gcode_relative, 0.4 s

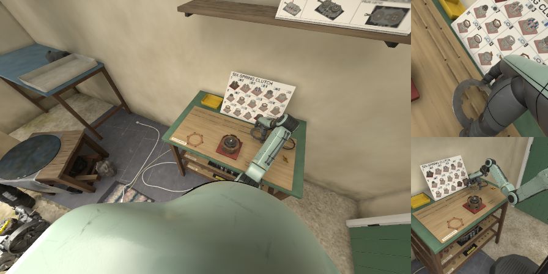R 684 -62 77, 1 0 -100, 87 49 0, 69, tips 20 -3 149, 19 117 150, 8 53 78, -13 51 69. Base. Camera 59 19 767, 53 25 -81, 43 -90 0

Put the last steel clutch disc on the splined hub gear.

G91 G1 X-59.5 Y59.1 Z35.2 A0.0 B0.0 C0.0 S53.8
